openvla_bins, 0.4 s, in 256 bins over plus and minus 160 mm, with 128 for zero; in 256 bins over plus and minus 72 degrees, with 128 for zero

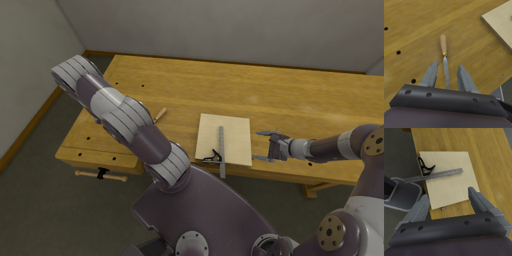R 290 75 693, -47 1 88, 21 -97 12, 94. L -273 -58 844, 43 -2 90, 66 69 -30, 47. Camera 836, 0 -51 -86

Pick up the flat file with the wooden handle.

128 128 128 128 128 128 255 143 126 174 126 126 105 127
